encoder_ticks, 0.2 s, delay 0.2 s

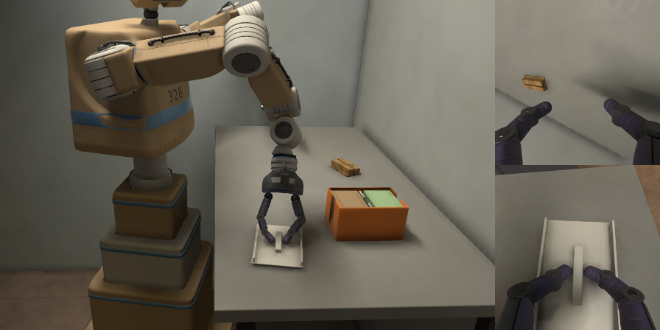R joints 111 5 -142 94 -71 11 -12, 409 -324 24, 2 -52 -85, -100 -3 0, 15, tips 0 -16 146, 0 16 146. L joints 126 66 -102 138 -76 2 106, 375 309 175, 42 -17 -89, -46 81 -37, 66, tips 0 42 146, 0 -41 147. Torso joints 440. Base. Camera 426 -1147 533, -11 92 -38, 99 13 3
3309,2103,435,3113,1241,2172,1912,15,0,-16,146,0,16,146,3479,2803,891,3616,1189,2073,3253,66,0,42,146,0,-41,147,440,0,0,2048

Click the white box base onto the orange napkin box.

3307,2104,435,3113,1244,2172,1911,0,0,-8,146,0,14,146,3479,2801,891,3615,1189,2074,3254,66,0,41,146,0,-41,147,439,0,0,2048
